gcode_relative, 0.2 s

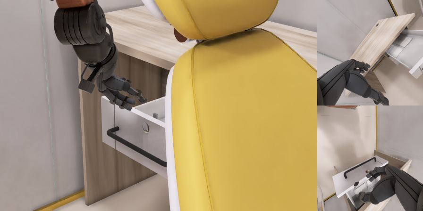R 505 -175 199, 64 -44 -63, 12 86 -49, 39, tips 12 13 104, 20 66 105, 5 65 105, -8 34 55. L 578 147 351, 0 0 -100, -100 0 0, 81, tips 13 10 103, 18 -89 104, 3 -89 105, -11 -90 102. Camera -112 -916 612, 62 67 -40, 74 -67 1

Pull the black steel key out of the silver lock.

M2
